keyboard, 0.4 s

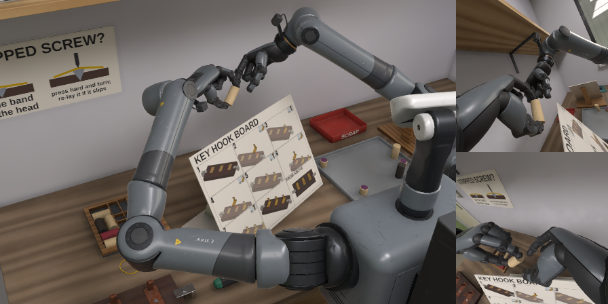R 52 674 1201, -40 68 -62, -60 32 73, 16, tips 17 23 124, 25 67 125, 6 45 64, -13 42 57. L 7 677 1169, 56 71 42, -28 64 -71, 28, tips 16 -14 124, 26 -74 125, 6 -44 70, -13 -41 62. Base. Camera 1793, 1 60 80, 100 -1 0

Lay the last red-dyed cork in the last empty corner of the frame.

R> d82 f9 w17 i8 q11 j1 z4 thumb 0 1 0 middle 0 -1 8 ring 0 -2 8 L> a51 f4 s13 k1 e3 j8 x15 middle 0 0 -4 ring 0 -1 -4
